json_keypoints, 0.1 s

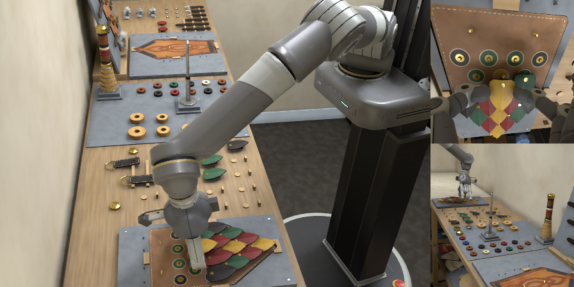R 629 260 43, -19 -9 -98, -21 -97 13, 34, tips 0 -30 158, 30 116 164, 0 27 160, -30 116 164. Base. Camera 864 953 861, -30 -75 -59, -93 36 2
{"arm": {"points": [651.3, 270.2, 160.9, 634.6, 285.5, 40.0, 623.4, 233.5, 46.9], "thumb": [0.0, -30.2, 157.8], "index": [30.3, 115.7, 164.1], "middle": [0.0, 26.8, 160.0], "ring": [-30.3, 116.2, 163.7]}, "base": [0.0, 0.0, 0.000]}

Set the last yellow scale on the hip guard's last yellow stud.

{"arm": {"points": [650.9, 269.4, 151.7, 634.0, 283.1, 31.1, 623.5, 234.4, 37.5], "thumb": [0.0, -28.9, 157.3], "index": [30.3, 115.3, 164.3], "middle": [0.0, 24.6, 159.3], "ring": [-30.3, 115.9, 164.0]}}
